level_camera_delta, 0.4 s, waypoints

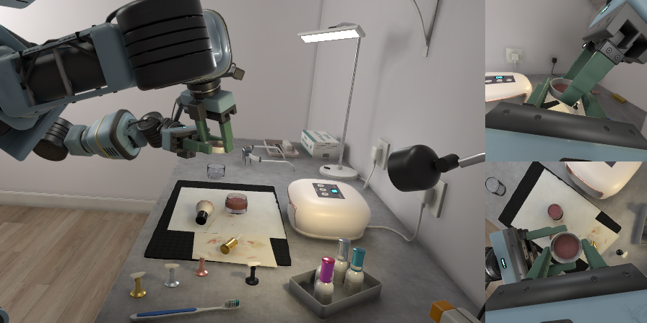R -41 217 833, 22 94 27, 77 0 -63, 59. L -40 227 838, 79 -1 -61, -61 -2 -79, 58. Camera 433, 2 29 96, 100 -7 0

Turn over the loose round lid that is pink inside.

R506464506494480496514 L500500500500500500490
